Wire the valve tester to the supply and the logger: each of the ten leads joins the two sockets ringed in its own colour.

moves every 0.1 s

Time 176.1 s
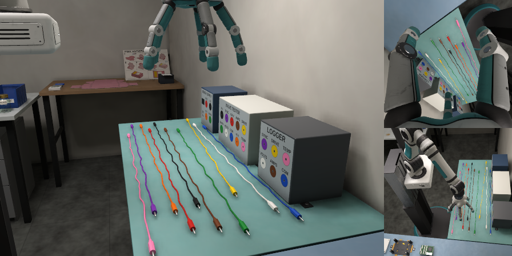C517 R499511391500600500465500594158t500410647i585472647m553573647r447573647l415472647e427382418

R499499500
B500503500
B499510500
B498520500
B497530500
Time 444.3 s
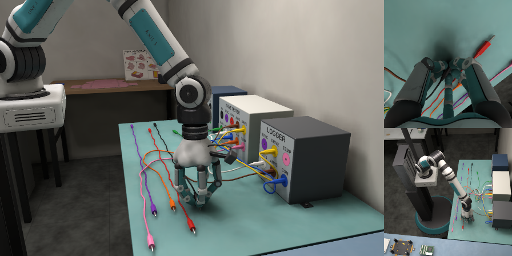C517 R502594411503599490400504508016t500485645i517495646m509512645r491515646l483493647e436457445

hold
R499496500t500502499i495501498m498498499r503494498l506503497
R499493501t500510495i485505492m492489492r509485491l516507491
R498488504t500517489i475508483m486481484r515477482l526510482
R497483509t500519487i470510477m485479480r517473477l529512477
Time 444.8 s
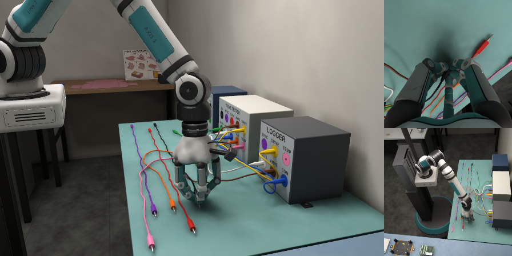C517 R501592412503599490400504508007t500490643i511496644m506508643r494513645l487493645e435456446

R495480517500499500500i476508480m486481482r514474478l526513478
R494481522t500516489r513475479
R495488515500499500500i476508480l525513479
R498495506
hold
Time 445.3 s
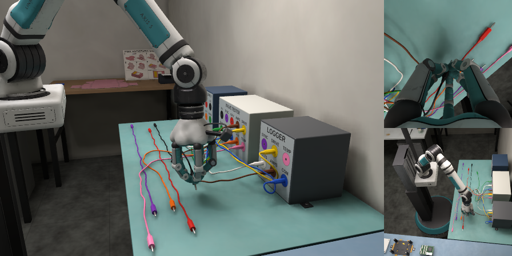C517 R500584419503599490400504507006t500490643i511496643m505507642r495513644l488493644e430450451

hold
Rm487482483r512474479l525514480
R499497503500499499500
R499493508500496498500
R500487518500492496500t500515490i475509479l525515480
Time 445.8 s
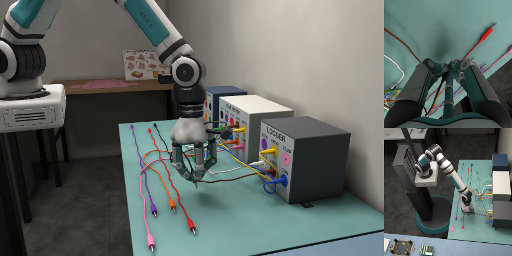C517 R500583421504599490400505504006t500490643i511496643m505507642r495513644l488493644e429449452

R501481530500487493500
R501477540499483491500
R500475545499481490500
R499477548499480489500
R499480549498479489500
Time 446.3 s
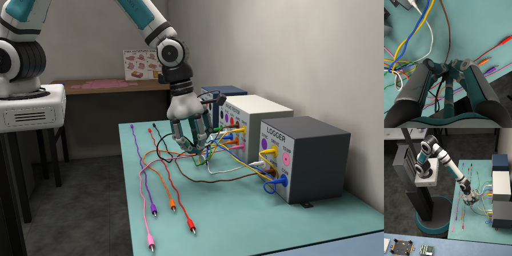C517 R501573439521597492405519477006t500490643i511496643m505507642r495513644l488493645e417438462

R499482549497479489500
R500485549497479488500i474509478m487482484r511473479l524516479
R500488548497479488500
R500490547495479488500
R501492546494479488500
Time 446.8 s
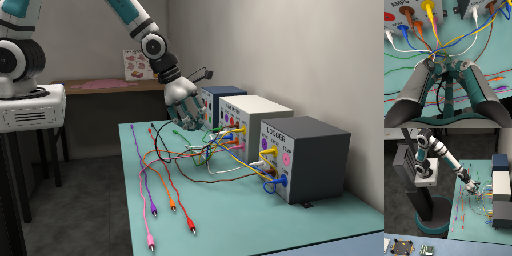C517 R502564469546589499431535437006t500490643i511496643m505507642r495513644l487493645e405433471

R502494546494479488500
R503496546494479488500
R504498548494479488500
R505500550494480487500i474509477r510472479l524517479
R507502550494481486500
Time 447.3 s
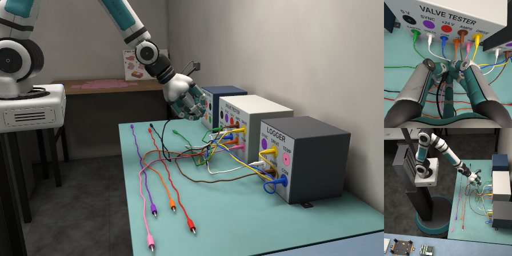C517 R505562494563577510469537413006t500490643i511496643m505507642r495513644l487493645e405433477

R509505550494483485500
R512508550495485484500
R514510547495488483500
R515512543495492483500t500514491i474510476m488482485
R513511534496494486500
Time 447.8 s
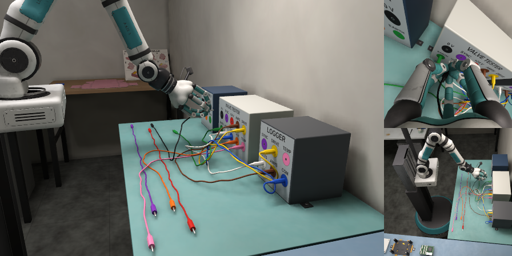C517 R512567521580557520502530405006t500490643i511496643m505508642r494513645l487493645e418441490

R510508523497496490500
R505503511499498494500
R501501503
Ri473510475m488483485r509472479l523518479
R500499499
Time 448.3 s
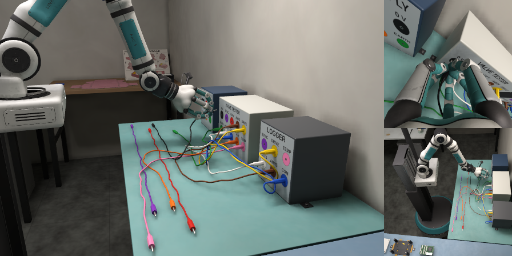C517 R515569528584550521508527404006t500491643i511496643m505508642r494513645l487493645e423446495

hold
hold
hold
hold
hold
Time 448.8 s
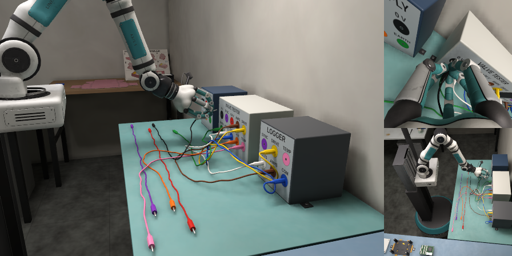C517 R515569528584550521508527404006t500491643i511496643m505508642r494513645l487493645e423446495

R500499498i473510474r509471478l523519479
hold
hold
hold
R502498496498500506500
